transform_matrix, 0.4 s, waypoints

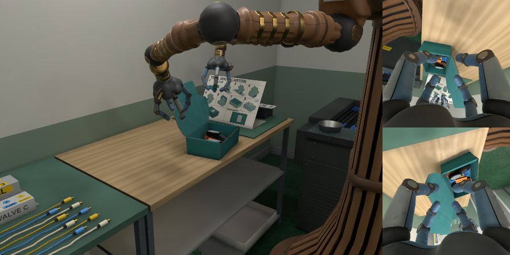R 703 -182 272, -2 38 -93, -38 85 36, 54, tips 0 -37 177, 36 0 177, 0 36 177, -35 0 177. L 695 264 256, -6 -43 -90, 58 72 -38, 68, tips 0 45 178, 43 0 178, 0 -43 178, -44 0 178. Base. Camera 34 1404 642, 43 -84 -33, -89 -46 -1
right matrix: -0.925 -0.378 -0.022 0.703 -0.358 0.855 0.376 -0.182 -0.123 0.355 -0.927 0.272; gripper: 0.054; thumb: 0.000 -0.037 0.177; index: 0.036 0.000 0.177; middle: 0.000 0.036 0.177; ring: -0.035 0.000 0.177
left matrix: -0.811 0.582 -0.055 0.695 0.546 0.720 -0.428 0.264 -0.209 -0.378 -0.902 0.256; gripper: 0.068; thumb: 0.000 0.045 0.178; index: 0.043 0.000 0.178; middle: 0.000 -0.043 0.178; ring: -0.044 0.000 0.178
base: 0.000 0.000 0.000

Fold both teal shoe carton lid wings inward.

right matrix: -0.742 -0.663 -0.097 0.759 -0.635 0.649 0.420 -0.204 -0.215 0.373 -0.902 0.283; gripper: 0.060; thumb: 0.000 -0.040 0.178; index: 0.040 0.000 0.179; middle: 0.000 0.040 0.179; ring: -0.040 0.000 0.179
left matrix: -0.736 0.671 -0.094 0.759 0.639 0.640 -0.426 0.217 -0.226 -0.374 -0.900 0.285; gripper: 0.058; thumb: 0.000 0.039 0.178; index: 0.035 0.000 0.177; middle: 0.000 -0.035 0.177; ring: -0.036 0.000 0.178
